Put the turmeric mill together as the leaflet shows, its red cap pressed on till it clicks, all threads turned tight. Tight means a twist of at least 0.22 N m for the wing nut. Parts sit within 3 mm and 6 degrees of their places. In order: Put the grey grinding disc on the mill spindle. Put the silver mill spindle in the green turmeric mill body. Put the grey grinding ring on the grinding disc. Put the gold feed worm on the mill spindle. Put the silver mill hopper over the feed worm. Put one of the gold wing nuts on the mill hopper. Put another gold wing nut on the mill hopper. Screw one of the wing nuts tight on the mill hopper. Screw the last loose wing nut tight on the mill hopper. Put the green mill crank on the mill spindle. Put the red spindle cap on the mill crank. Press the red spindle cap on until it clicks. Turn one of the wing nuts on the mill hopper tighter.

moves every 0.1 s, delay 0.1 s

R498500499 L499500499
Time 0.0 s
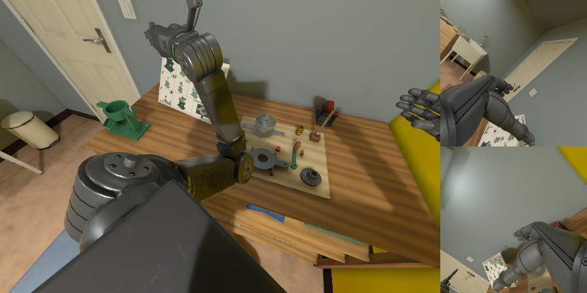C551 R581540303417500556556503583081t513490603i518589604m503590605r489590602l476588586e616567189 L467529374503503600600500497080t513510603i518411604m503410605r489410602l476412586e509599310 E543551

B504504499
B514512497
L499501501 B525522495
B531527494
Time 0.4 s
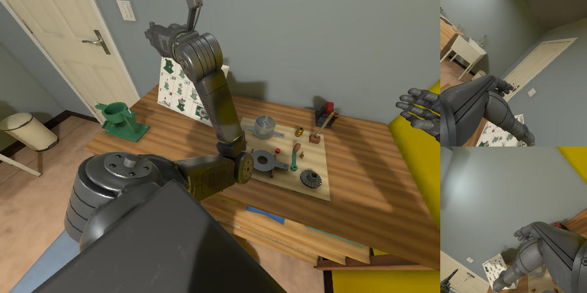C551 R581540303417499556556502583081t513490603i518589604m503590605r489590602l476588586e617567190 L467529375503502600600500497080t513510603i518411604m503410605r489410602l476412586e510599310 E543551

B528525495
B518515497
hold
hold
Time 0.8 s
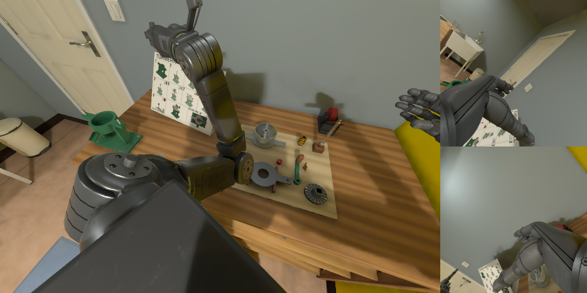C551 R581541303417500556556503583081t513490603i518589604m503590605r489590602l476588586e617567187 L467530374503504600600500497080t513510603i518411604m503410605r489410602l476412586e510598307 E543551

hold
hold
hold
hold
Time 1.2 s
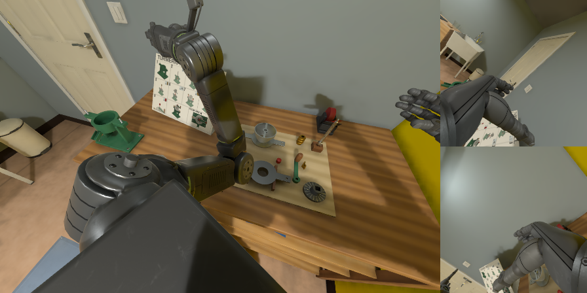C551 R581540303417500556556503583081t513490603i518589604m503590605r489590602l476588586e617567190 L467530375503503600600500497080t513510603i518411604m503410605r489410602l476412586e510599310 E543551

hold
hold
hold
hold
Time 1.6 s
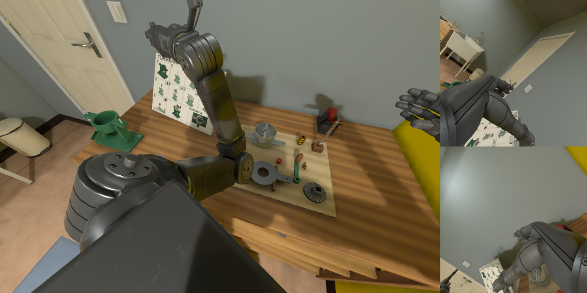C551 R581540303417500556556503583081t513490603i518589604m503590605r489590602l476588586e617567190 L467529374503503600600500497080t513510603i518411604m503410605r489410602l476412586e510599310 E543551

hold
hold
R499498498 L500497498
R499493498e500495503 L500492498e500494499
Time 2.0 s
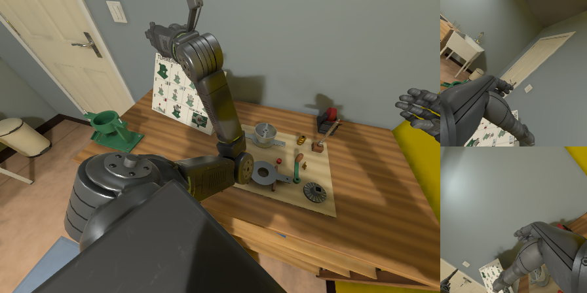C551 R581540303417500556556503583081t513490603i518589604m503590605r489590602l476588586e617567190 L467530375503503600600500497080t513510603i518411604m503410605r489410602l476412586e510599310 E543551

R499487499e500488503 L500487498e500488498
R499485498e500486503 L499485498e499486498
R499490498e500491503 L499490498e499491498
hold
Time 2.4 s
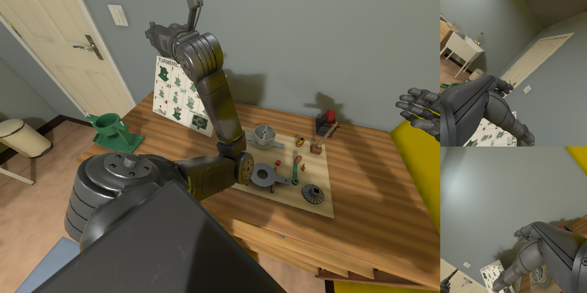C551 R581540303417500556556503583081t513490603i518589604m503590605r489590602l476588586e617567190 L467530374503503600600500497080t513510603i518411604m503410605r489410602l476412586e510599310 E543551

hold
R499499499
hold
hold
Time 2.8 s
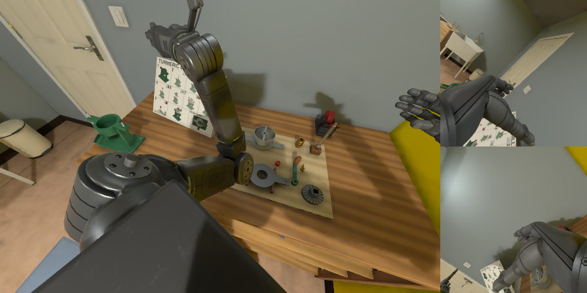C551 R581540303417500556556503583081t513490603i518589604m503590605r489590602l476588586e617567190 L467530375503503600600500497080t513510603i518411604m503410605r489410602l476412586e510599310 E543551

hold
E486499
E459498
E425496
E396495
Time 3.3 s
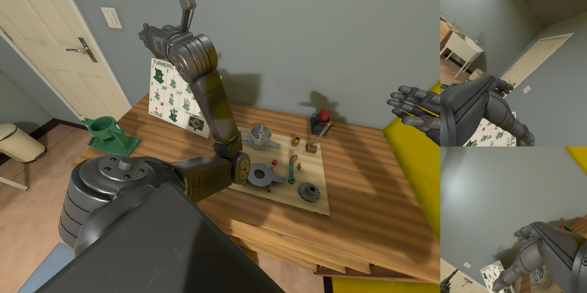C551 R577540308414500551551503586081t513490603i518589604m503590605r489590602l476588586e619567196 L459530372497503600600500503080t513510603i518411604m503410605r489410602l476412586e505599310 E540551

E380494
L500499498 E382494
E402495
E436497
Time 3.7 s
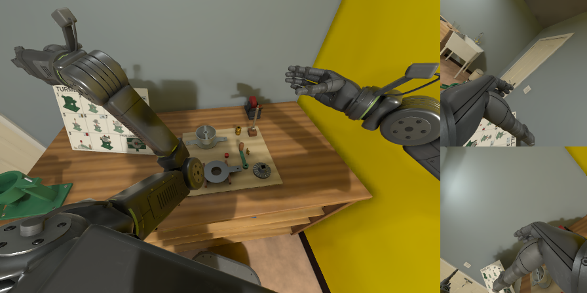C550 R534541334400500507507503600081t513490603i518589604m503590605r489590602l476588586e622567253 L400530338452503588588500548080t513510603i518411604m503410605r489410602l476412586e469599303 E513549

hold
hold
hold
hold
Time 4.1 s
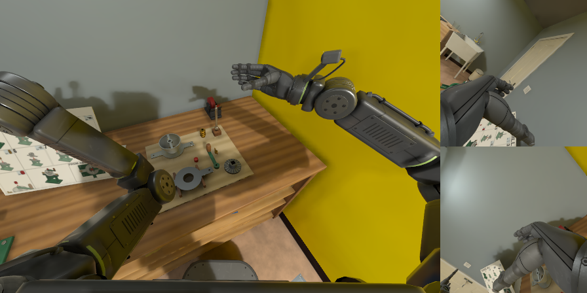C549 R511541338401500485485503599081t513490603i518589604m503590605r489590602l476588586e614568279 L379530313434503575575500566080t513510603i518411604m503410605r489410602l476412586e454600295 E500549

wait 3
Lm500503500
Li498500500m500520498r500513501l500504502
Li496500500m501543484r500537494l502524506
Li496500500m502547463r502553471l505549493
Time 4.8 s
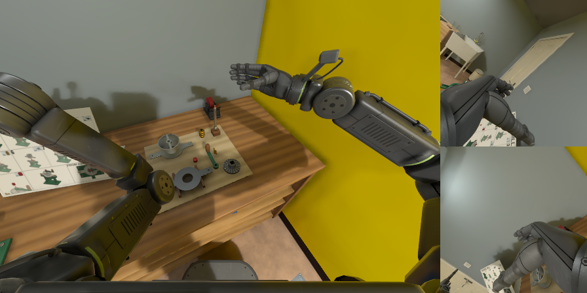C549 R511541338401500484484503599081t513490603i518589604m503590605r489590602l476588586e614568280 L379530313434503575575500566080t513510603i517411604m503422605r489417603l477415587e454600295 E500549

Li497500500m501531462r502542456l506551470
Lm501512475l504531460
Ll501507471
Lm500501496l499498489
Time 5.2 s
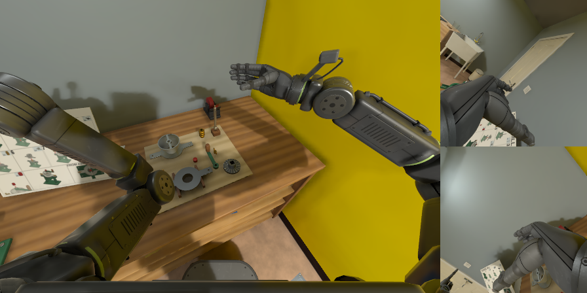C549 R511541338401500484484503599081t513490603i518589604m503590605r489590602l476588586e614568280 L379530313434503575575500566061t513511603i513411604m505463566r491466561l482469558e454600295 E500549

Lr500500498l501500498
Rm500497500 Lr500500496l501500498
Ri498500500m500480498r500487501l500496502 Lm500500499
Ri496500500m501457483r500463494l502476506 Lr500500498
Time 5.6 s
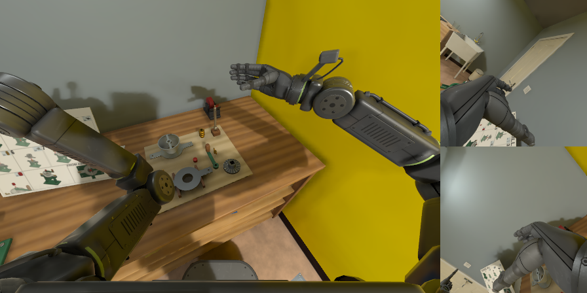C549 R511541338401500484484503599081t513490603i518589604m503588605r489590602l476588586e614568280 L379530313434503575575500566061t513511603i513411604m505463563r491467557l482467551e454600295 E500549

Ri495500500m502452463r502447471l505451493
Rm501469463r502458456l506449470
Rm501488476r502481462l504469460
Rr501496482l501492470
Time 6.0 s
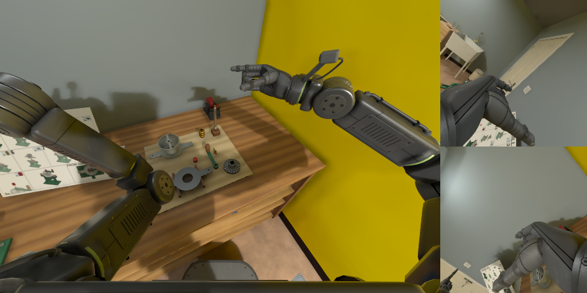C549 R511541338401500484484503599061t513490603i513588604m505538570r491534569l482534572e614568280 L379530313434503575575500566061t513511603i513411604m505463563r491467556l482467550e454600295 E500549

Rm500499495l500500489
R501500498t500501501i500498501r500500496l500501496
R506504499500502497500t500507501i500493501m500500497
R512509499500504492500t500511501i500488501
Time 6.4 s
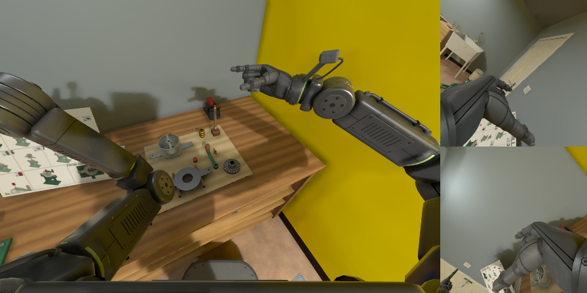C549 R511541338401500484484503599059t513490603i513586605m505537563r492534557l482532551e614568279 L379530313434503575575500566061t513511603i513411604m505463563r491467556l482467550e454600295 E500549

R520514499499507487500t500512501i500488500
R525518498499508484500i500491500
R528520497499509482500t500505499i500496500
R529521497499510481500t500504498i500497500
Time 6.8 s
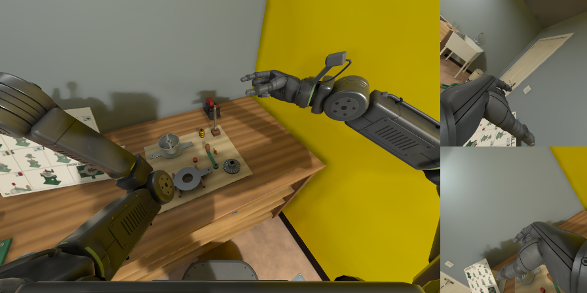C549 R518547339401515493493505600039t513503606i513572606m505537562r492534556l482533550e618565275 L379530313434503575575500566061t513511603i513411604m505463563r491467556l482467550e454600295 E500549

R530521497499510480500t500499500i500496500
R530522497498510480500t500513500i501482498m500500498r500500498l501500499
R530521497498510480500t500503500i500501500m501500500r500499500l501500500
R529522497498510480500i500504500m500500501r500500501
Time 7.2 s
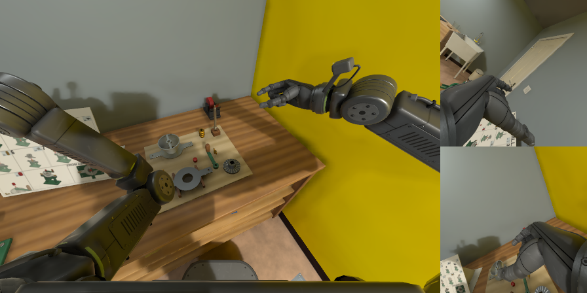C549 R529556339408539504507507599028t513509605i513562605m505537561r492534555l482533550e623560267 L379530313434503575575500566061t513511603i513411604m505463563r491467556l482467550e454600295 E500549

R529522497499510480500m500500501r500500501
R529522497499510480500
R529521498499510480500
R528521498499510481500i500501500
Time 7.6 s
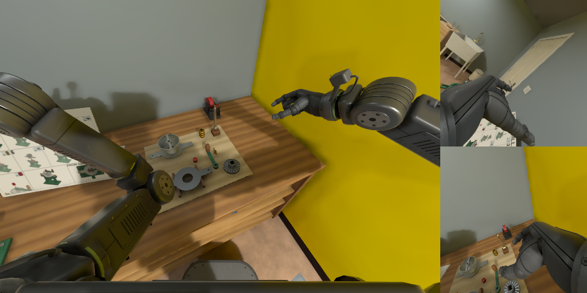C549 R539564339421560514521505598032t513508605i513570605m505537562r492534556l482533550e625558262 L379530313434503575575500566061t513511603i513411604m505463563r491467556l482467550e454600295 E500549

R525520498499509483500
R521517498499507485500
R514511498499505490500
hold
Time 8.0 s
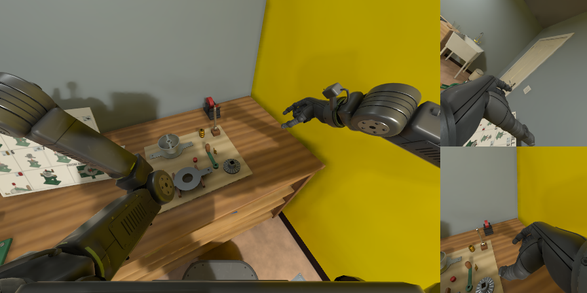C549 R548571339437575521532500595033t513508605i513571605m505537562r492534556l482533550e626557260 L379530313434503575575500566061t513511603i513411604m505463563r491467556l482467550e454600295 E500549

hold
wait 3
R501500498
R501501497
hold
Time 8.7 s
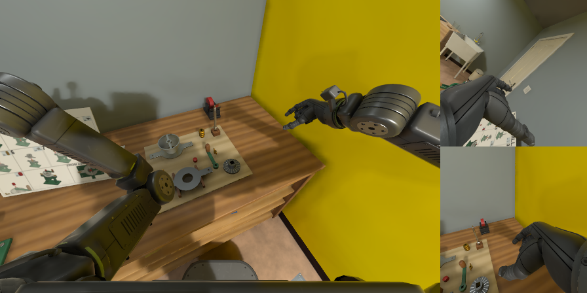C549 R549572339439576522533500594033t513508605i513571605m505537562r492534556l482533550e626557259 L379530313434503575575500566061t513511603i513411604m505463563r491467556l482467550e454600295 E500549

hold
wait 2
L500499498500499501500
L498496497499497502500
L494492494498494505500
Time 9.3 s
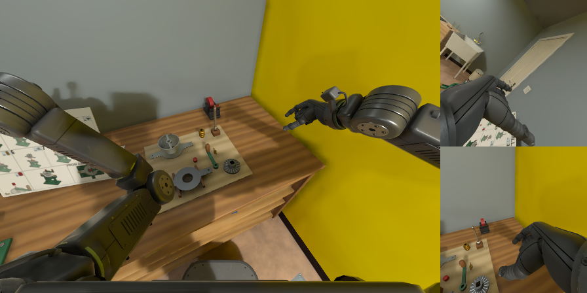C549 R549573338439576522533500594033t513508605i513571605m505537562r492534556l482533550e626557259 L379530313434503575575500566061t513511603i513411604m505463563r491467556l482467550e454600295 E500549

L491487491497491509500
L488481489496487513500
L487475488495484517500
L488468487493481522500
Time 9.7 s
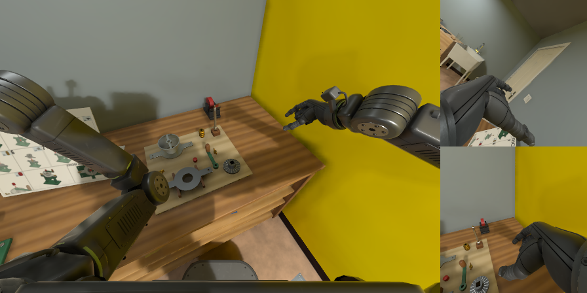C549 R549572338439576522533500594033t513508605i513571605m505537562r492534556l482533550e626557259 L375526310426499568567510573061t513511603i513411604m505463563r491467556l482467550e449600294 E500549

L490461487490478527500e462505492
L494455490487476532500e457504489
L500450496484475536500e452502486
L507448505480475541500e446500482
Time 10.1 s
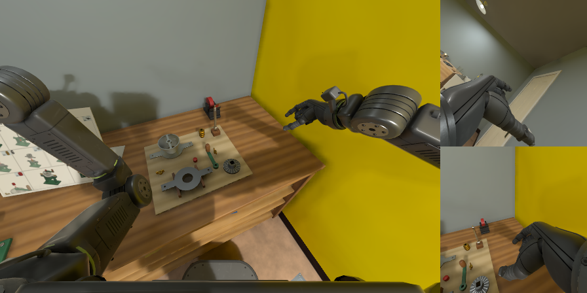C549 R550572338439576522533500594033t513508605i513571605m505537562r492534556l482533550e626557259 L371512306414481548539536585061t513511603i513411604m505463563r491467556l482467550e436602292 E500549

L513449517476478544500e441497477
L520454531474486547500e437494471
L530464540476505548500e436492463
L540479543478528543500e439491457
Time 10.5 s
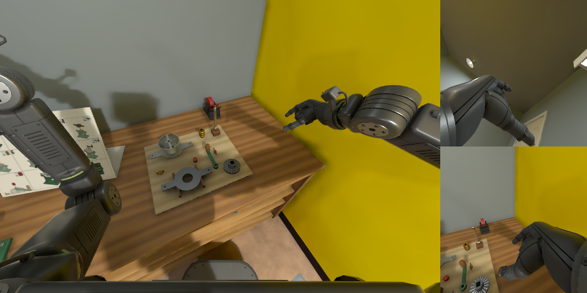C549 R550572338439576522533500594033t513508605i513571605m505537562r492534556l482533550e626557259 L375493311422448534489566574061t513511603i513411604m505463563r491467556l482467550e416601285 E500549

L550494540479548534500e446489455
L558507536476561524500e452486457
L566517532471568515500e457481460
L571525530465571507500e461476466
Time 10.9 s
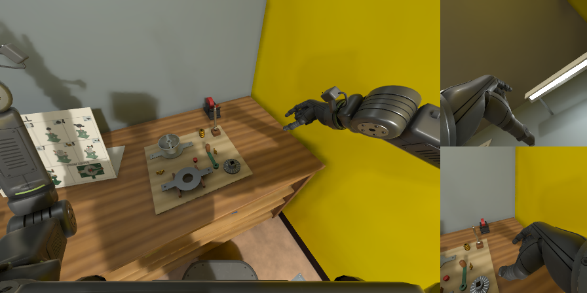C549 R550573338439576522533500594033t513508605i513571605m505537562r492534556l482533550e627557259 L392489327475437574488578562061t513511603i513411604m505463563r491467556l482467550e398598270 E500549

L572532527459572499500e467470473
L571537524452570492500
L566542519445566485500e476466486
L559546513439560480500e480467489
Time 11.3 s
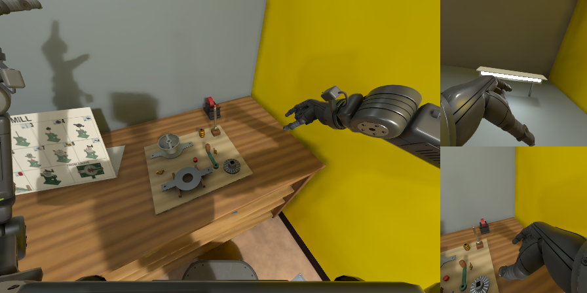C549 R550572338439576522533500594033t513508605i513571605m505537562r492534556l482533550e627557259 L419500339551476583523596513061t513511603i513411604m505463563r491467556l482467550e385588259 E500549

L550550508433553476500e484469492
L540554504427545474500e485469491
L530556499423537472500
L521558495419527472500
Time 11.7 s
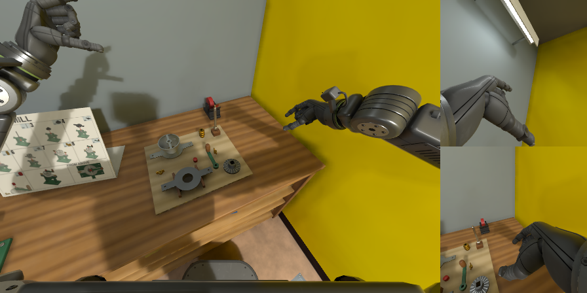C549 R550572338439576522533500594033t513508605i513571605m505537562r492534556l482533550e627557259 L439519343593503537527562426061t513511603i513411604m505463563r491467556l482467550e378576255 E500549

L512558491417518472500
L503558488416509474500
L496558484417502476500
L490557479418495478500
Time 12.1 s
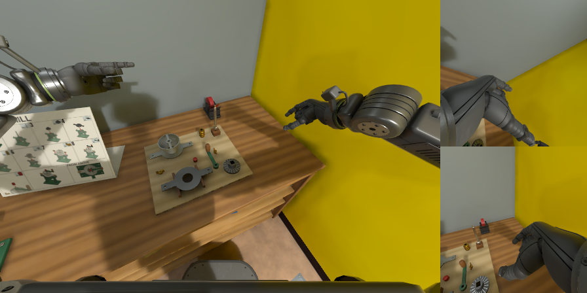C549 R550572338439576522533500594033t513508605i513571605m505537562r492534556l482533550e627557259 L444539340599489512507462408061t513511603i513411604m505463563r491467556l482467550e374564248 E500549

L485555473420489482500
L482555467423485488500
L485554466443488504500
L496545476481500522500e500501502
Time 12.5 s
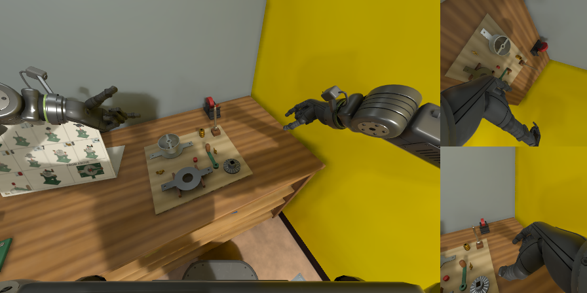C549 R550572338439576522533500594033t513508605i513571605m505537562r492534556l482533550e627557259 L439559333592487536493402483061t513511603i513411604m505463563r491467556l482467550e372553241 E500549

L507530492517516535500
L515515505537526539500
L517505511543529539500e504521527
L517499512542528537500e504504524
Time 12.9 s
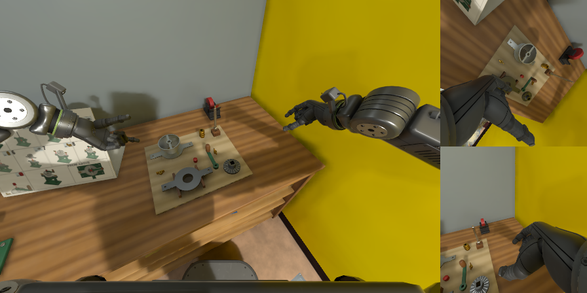C549 R550573338439576522533500594033t513508605i513571605m505537562r492534556l482533550e627557259 L440574328594519528525405482061t513511603i513411604m505463563r491467556l482467550e372556243 E500549

L516493512539527536500
L515490511536524534500e504496522
Re500502504 L514489511532521531500e504493519
L513487509529518528500e504491517
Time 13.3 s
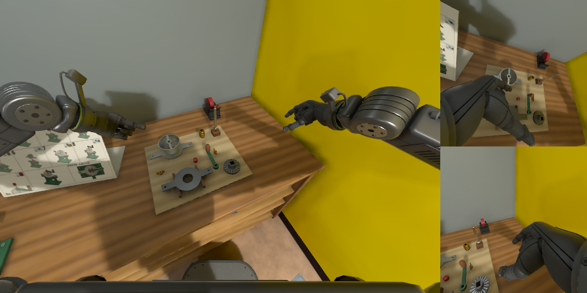C549 R550573338439576522533500594033t513508605i513571605m505537562r492534556l482533550e627557259 L445574333585551514546444431061t513511603i513411604m505463563r491467556l482467550e373557250 E500549

L511487508525515524500e503493515
L509487506521513520500e504495513
L508489504516510516500e503497512
L506491503512507513500e503499511
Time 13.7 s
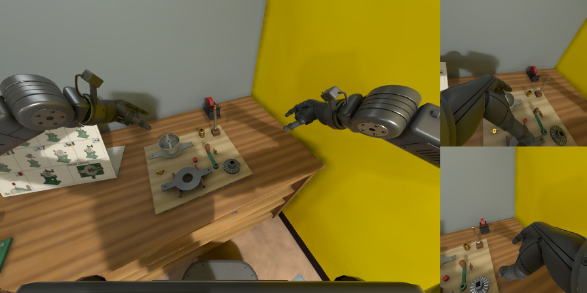C549 R550572338439576522533500594033t513508605i513571605m505537562r492534556l482533550e627556259 L448570336568571518541484410061t513511603i513411604m505463563r491467556l482467550e374553255 E500549

R501500499 L505494501508504508500e502500508
L503496500505502504500e502500506
Le501500505
hold
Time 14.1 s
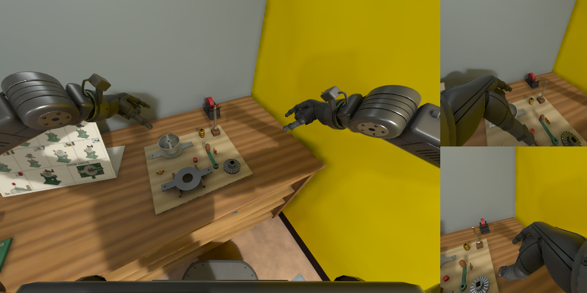C549 R550572338439576522533500594033t513508605i513571605m505537562r492534556l482533550e627556259 L449567338560576523535500406061t513511603i513411604m505463563r491467556l482467550e375553256 E500549

L501500499500500500500
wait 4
L502499497
hold
hold
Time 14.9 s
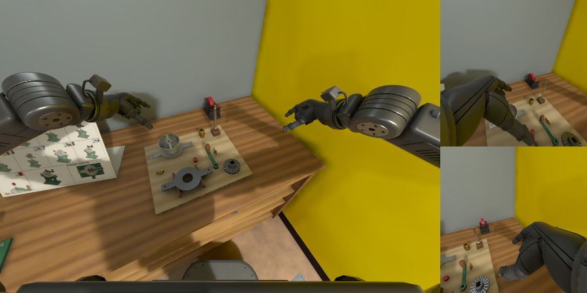C549 R550572338439576522533500594033t513508605i513571605m505537562r492534556l482533550e627556259 L449567337560576523535500406061t513511603i513411604m505463563r491467556l482467550e375553256 E500549

hold
R500502499t500499500 L502501500
R494513500500500499500i500501500 L507507508499500501500t500494501i500505501
R487526501499500498500 L513516517499500502500t500489501i500511501
R480540504499500497500 L519525528499499504500t500488501i500512501
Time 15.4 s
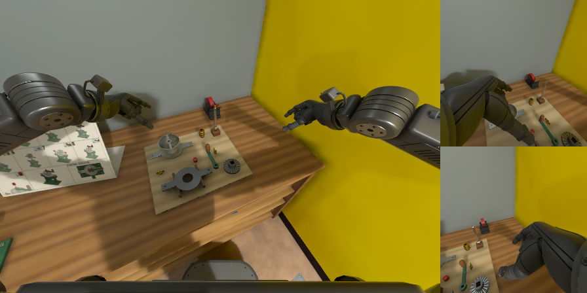C549 R549574339439577522533500594034t513508605i513571605m505537562r492534556l482533550e626557260 L450568338560577523535500406059t513510604i513412604m505463563r491467556l482467550e375553258 E500549

R476550505498501496500 L523531535499499504500t500487500i500513500
R473555505498501496500 L526534538499499504500t500488500i500513500e527514547
R472556504499501496500 L527535539498498505500t500487500i500512500e529513546
R472556504499500496500 L528535539499498505500t500493500i500506500r500500499l500500499e533513545
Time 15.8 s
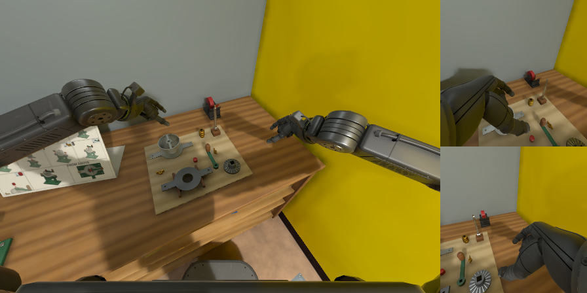C549 R541590340443580520534500594034t513507605i513571605m505537562r492534556l482533550e622564268 L457578350557580521536499407035t513494604i513429605m505463563r491467556l482467550e381557271 E500549

R472556504499500496500 L528536540499498505500t501480497i501518497m500500498r500500498l500500498
R472555505499501496500 L527536540499498505500t500499500i500502500m501500500r500499500l500501500
R473553504499501496500e472531522 L527536540499498505500t500496500i500506500l500500501
R477546503499501497500 L527535540499498505500t499507501i499493501m500500501r500500501l500500501
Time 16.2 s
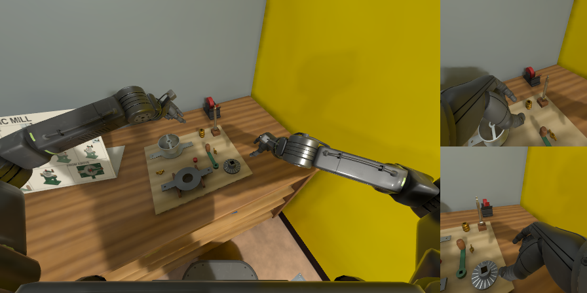C549 R530610342447583519534500594034t513507605i513571605m505537562r492534556l482533550e614576277 L466591365551583520538499407012t513478603i514444604m505463561r492467555l482467549e393562286 E500549

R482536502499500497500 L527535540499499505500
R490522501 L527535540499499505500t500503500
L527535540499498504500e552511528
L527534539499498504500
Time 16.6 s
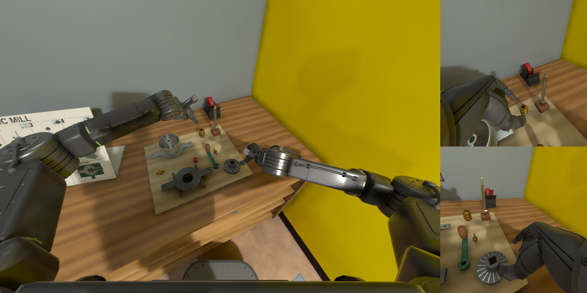C549 R523624343451585518535500594034t513507605i513571605m505537562r492534556l482533550e606584281 L475604380546587518539499408022t512485604i513437605m505463562r492466556l482467550e408567297 E500549

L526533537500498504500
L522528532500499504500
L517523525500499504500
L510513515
